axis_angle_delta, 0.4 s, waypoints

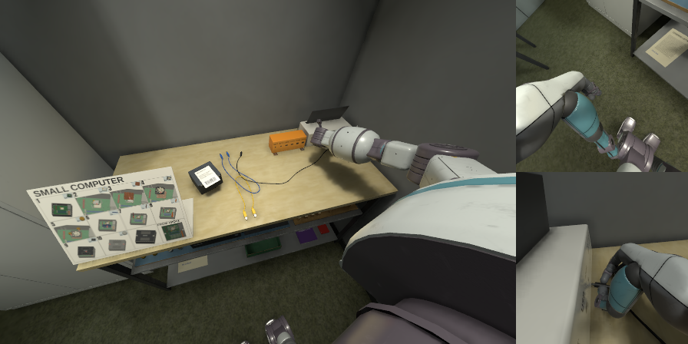R 626 -829 799, 46 -33 -82, -58 -82 0, 0, tips 25 42 133, 28 68 135, 9 54 92. L 138 238 651, -18 -44 -88, -40 -79 47, 119, tips 21 14 152, 30 -130 154, 6 -130 154. Base. Head -31 49. Camera 148 -39 1497, 56 -33 -75, -51 -86 0

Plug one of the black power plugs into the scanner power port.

right position: 0.0 0.0 0.0; rotation: -0.18 0.22 0.96 0.1; thumb: 0.0 0.7 -0.2; index: 0.1 -0.7 -0.3; middle: 0.0 0.0 -0.7
left position: 0.0 0.0 0.0; thumb: 0.0 0.0 0.0; index: 0.0 0.0 0.0; middle: 0.0 0.0 0.0
base: 0.0 0.0 0.0
